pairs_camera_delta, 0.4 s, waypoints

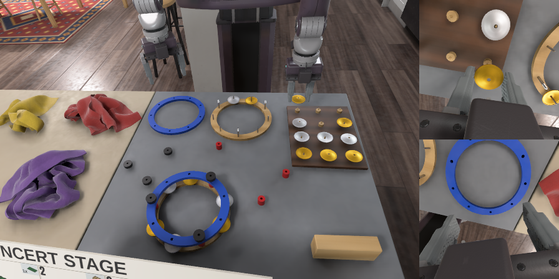R -135 -205 840, 11 69 71, -95 29 -14, 94. L 277 -134 824, 11 70 71, -99 -2 17, 41. Base. Camera 592, -10 -70 -71

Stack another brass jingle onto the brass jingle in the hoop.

R: position x=-1 y=+0 z=+0 | L: position x=-122 y=-46 z=+42 rotation rx=+0.1 ry=+0.0 rz=+0.0 grip=-4 | base forward=+0 left=+0 turn_left=+0.0
